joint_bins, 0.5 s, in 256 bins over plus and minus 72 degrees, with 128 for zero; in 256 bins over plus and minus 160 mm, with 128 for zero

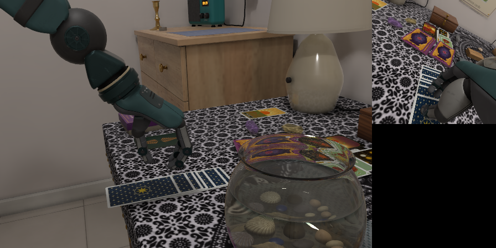R joints 35 31 103 13 20, 555 -320 51, 8 20 -98, 62 -78 -12, 27, tips 15 26 124, 21 67 125, 4 68 126. Torso joints 485. Base. Camera 196 -718 290, 69 64 -32, 66 -75 -6

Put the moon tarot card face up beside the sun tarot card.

130 115 183 39 105 70 128 128 128 128 128 128 128 128 128 128 128 128 128
